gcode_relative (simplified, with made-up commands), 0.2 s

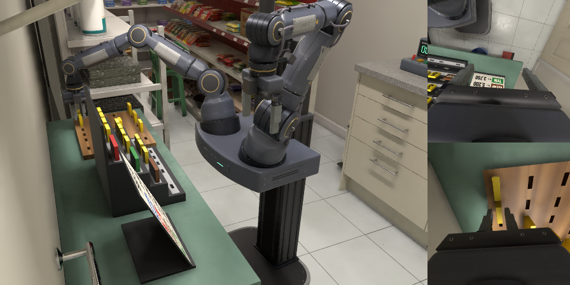R 524 -554 60, 0 0 -100, -99 10 1, 26. L 241 359 331, 0 0 -100, 0 100 0, 110. Base. Camera 788 1098 724, -44 -78 -45, -87 49 0

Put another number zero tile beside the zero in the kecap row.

T1 G91 G1 X-0.6 Y-0.3 Z-0.4 A0.0 B0.0 C0.0 S0.0
